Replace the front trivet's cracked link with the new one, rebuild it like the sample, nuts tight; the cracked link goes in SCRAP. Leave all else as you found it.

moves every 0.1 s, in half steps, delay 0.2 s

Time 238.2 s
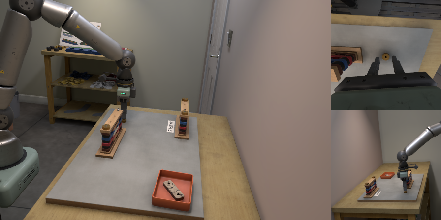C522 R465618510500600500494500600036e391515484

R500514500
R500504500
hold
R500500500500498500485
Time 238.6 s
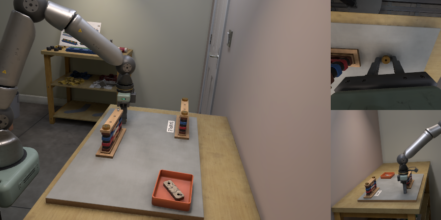C522 R465621510500600500494500600036e392515485

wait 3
R500500500500500500497
hold
R500500500500500500497
R500500500500500500497
R500500500500500500497
R500498500500498500497
R500488500500486500497
R500474500500466500497
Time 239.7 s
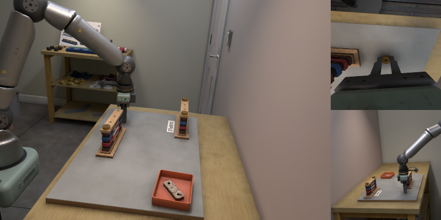C522 R465622510500600500493500600024e392515485

R501462498500436500500
R500456496500412500500
R498452490500400500500
R498452486500398500500
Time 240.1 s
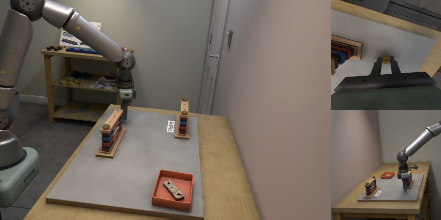C522 R465615509500600500457500590024e390513480

R499454482500398500500
R499458478500396500500
R497462472500396500500
R497464468500398500500
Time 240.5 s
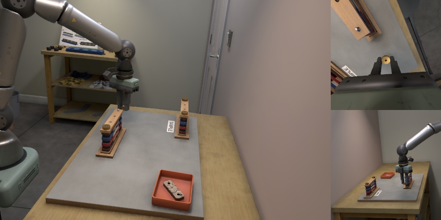C522 R465605506500600500406500533024e386511474

R497468463498398499500
R497474459498396499500
R496480456499396502500
R496484454499396502500
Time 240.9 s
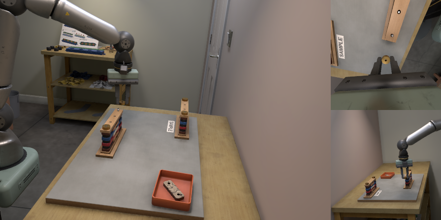C522 R464597498501600500410500456024e383510469

R497490453500398500500
R496496454500402500500
R497504463500420500500
R499508478500444500500
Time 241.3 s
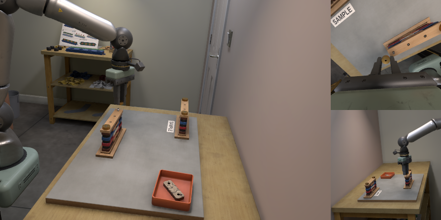C522 R463594488500600500468500405024e380509465

R500506489500472500500
R499502497500492500500
R500500500500498500497
R500500500500500500497
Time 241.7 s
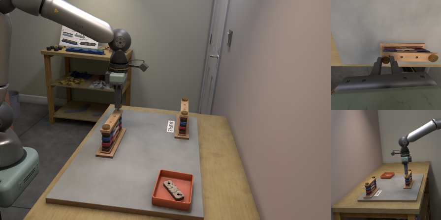C522 R463595484500600500503500400024e379509464

R500500500500500500497
R499500502500500500497
hold
R500500500500500500497
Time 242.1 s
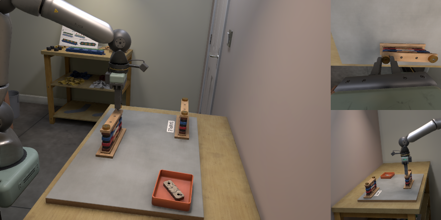C522 R463595484500600500504500400024e379509464

R500500500500500500497
hold
R498502499500500500497
R499504497500500500497
R501510498500500500497
R500516500500500500497
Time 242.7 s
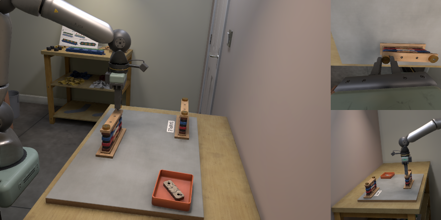C522 R463596484500600500504500400024e379509464

R500512500500500500497
R500504500500500500497
hold
hold
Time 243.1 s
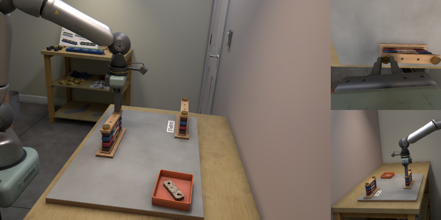C522 R463598483500600500504500400024e380509465

R499502502500546500497
R499504502500594500497
R499504502500608500497
R500502500500610500500
R500502500500610500500
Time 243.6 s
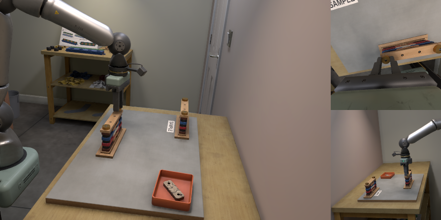C522 R463598484500600500460500409024e380509465

R500504500500610500500
R500504500500608500497
R500504500500608500500
R500502500500610500500
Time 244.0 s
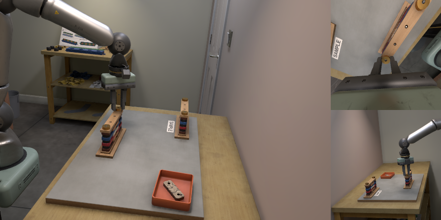C522 R463598484500600500405500469024e380509465

R500502500500608500500
R500504500500608500500
R500504500500608500500
R500504500500610500500
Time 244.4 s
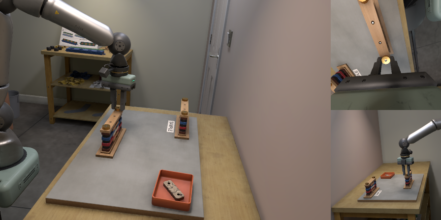C522 R463598484500600500413501549024e380509466

R500504500500608500500
R500502500500608500500
R500502500500608500500
R500502500500608500500
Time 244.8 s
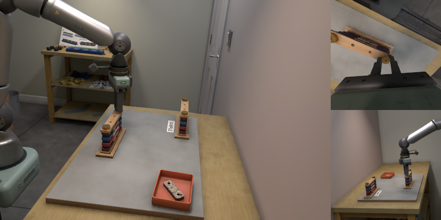C522 R463598484500600500478500598024e380509466

R500502500500610500500
R500502500500610500500
R500504500500608500500
R498502499501608498500
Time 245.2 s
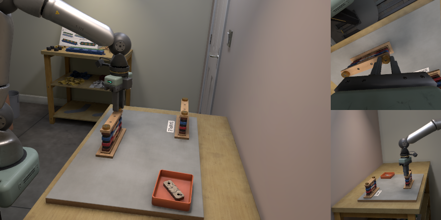C522 R463598483500600500558500581024e380509467

R498502499501608498500
R500502500500608500500
R500504500500608500500
R500502500500608500500
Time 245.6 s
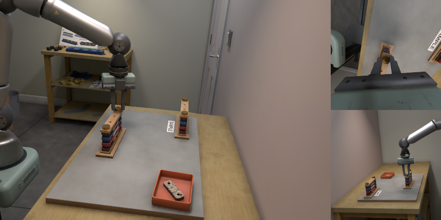C522 R463598483500600500599500511024e380509467

R500502500500608500500
R499502502500608500500
R497502501500600500500
R500502500500562500500
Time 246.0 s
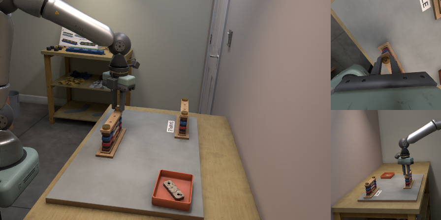C522 R463598483500600500575500434024e379509467

R500502500500522500500
hold
hold
R500502500500498500510
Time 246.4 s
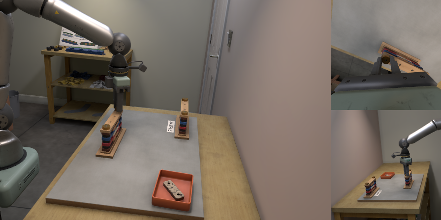C522 R463598483500600500545500411024e379509467

R500502500500498500506
hold
hold
R500500500500492500500
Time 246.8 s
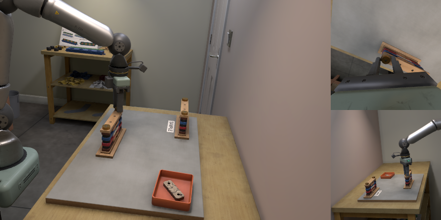C522 R463598483500600500545500411030e379509468

R500500500500456500500
R500500500500418500500
R500500500500402500500
R500500500500398500500
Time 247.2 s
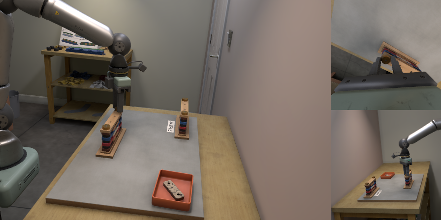C522 R463598483500600500565500424030e380509467

R500500500500396500500
R500500500500396500500
R500500500500398500500
R500500500500398500500
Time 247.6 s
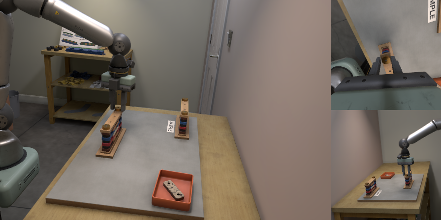C522 R463598483500600500600500492030e379509467

R500500500500398500500
R500500500500398500500
R500498500500398500500
R500498500500398500500
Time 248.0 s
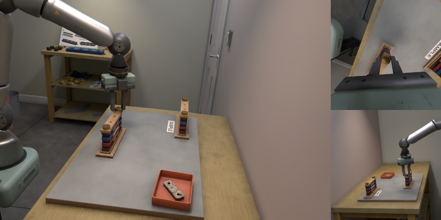C522 R463598484500600500576500565030e379509467

R500500500500398500500
R500500500500398500500
R500500500498396499500
R500500500498396499500
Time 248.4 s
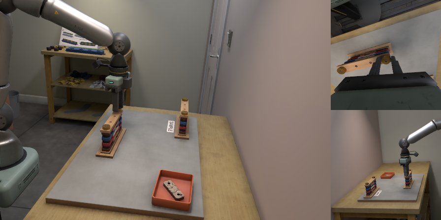C522 R463598484500600500507500600030e379509466

R500500500499398502500
R500500500499398502500
R500500500500398500500
R500500500500398500500
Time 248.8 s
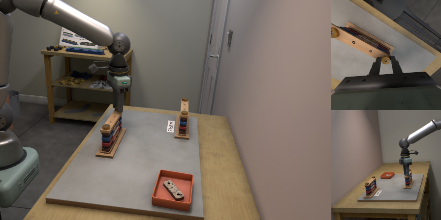C522 R463598483500600500434500575030e380509466

R500500500500398500500
R500500500500398500500
R500498500500398500500
R502500501500398500500
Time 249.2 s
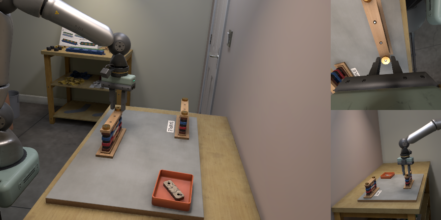C522 R463598483500600500400500506030e380509466

R500500500500398500500
R500500500500398500500
R500500500500398500500
R500500500500404500500
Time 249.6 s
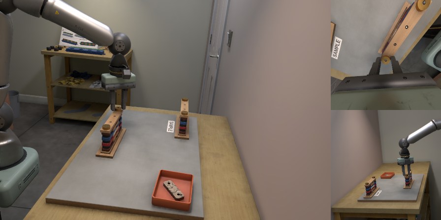C522 R463598483500600500426500433030e380509466

R500500500500440500500
hold
hold
R500500500500500500491
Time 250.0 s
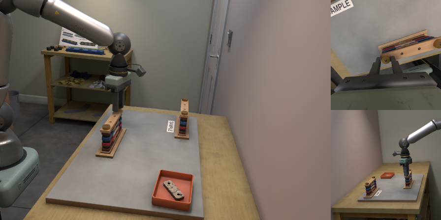C522 R463598483500600500473500404030e380509465

hold
hold
hold
R500500500500508500497
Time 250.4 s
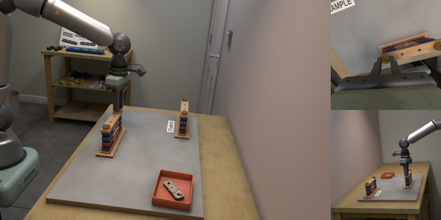C522 R463598484500600500473500404024e380509465

R500500500500544500500
R500500500500584500500
R500500500500600500500
R500500500500602500500
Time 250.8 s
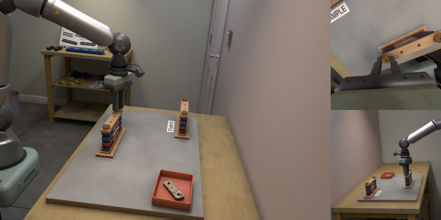C522 R463598484500600500443500418024e380509466

R500500500500602500500
R500500500500602500500
R500500500500602500500
R500500500500604500500
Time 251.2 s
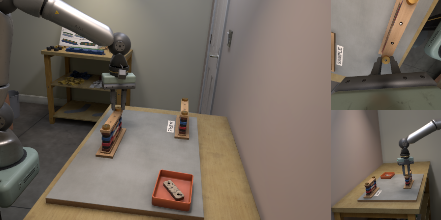C522 R463598484500600500402500483024e380509466

R500500500500604500500
R500500500500602500500
R500500500500602500500e501500494
R500500500500602500500
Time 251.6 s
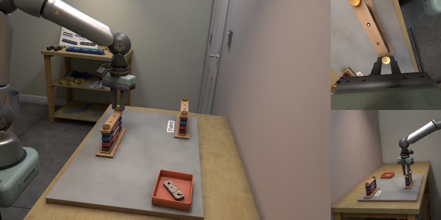C522 R463598484500600500419500558024e380509466

R500500500500602500500
R499500502500602500500
R500500500500604500500
R500500500500604500500
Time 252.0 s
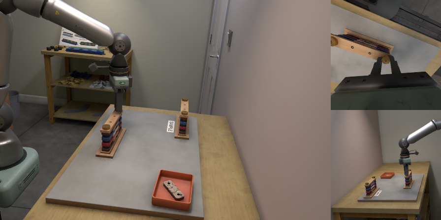C522 R463598484500600500484500599024e380509466

R500500500500602500500
R500500500500602500500
R500500500500602500500
R500500500500602500500
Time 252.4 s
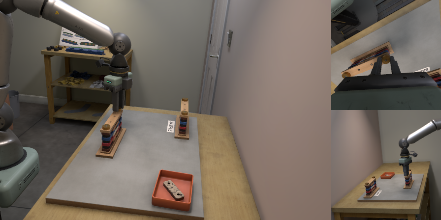C522 R463598483500600500559500581024e380509466

R500500500500602500500
R500500500500602500500
R500500500500604500500
R500500500500604500500
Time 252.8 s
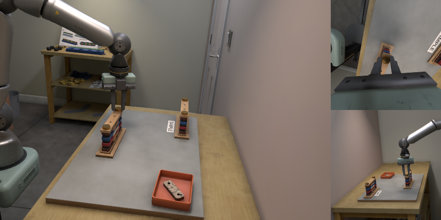C522 R463598483500600500599500515024e380509466

R500500500500602500500
R500500500500602500500
R500500500500602500500
R500500500500596500500
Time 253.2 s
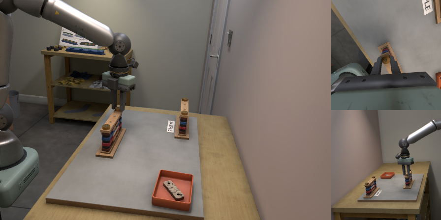C522 R463598483500600500580500440024e380509467

R500500500500558500500
R500500500500520500500
hold
hold
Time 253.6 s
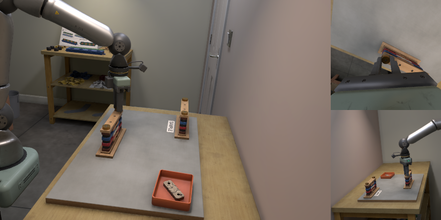C522 R463598483500600500545500411024e380509467

R500500500500500500506
hold
hold
hold
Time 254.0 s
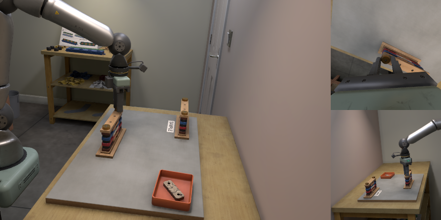C522 R463598483500600500545500411030e380509467

R500500500500492500500
R500500500500456500500
R500500500500418500500
R500500500500400500500
R500500500500398500500
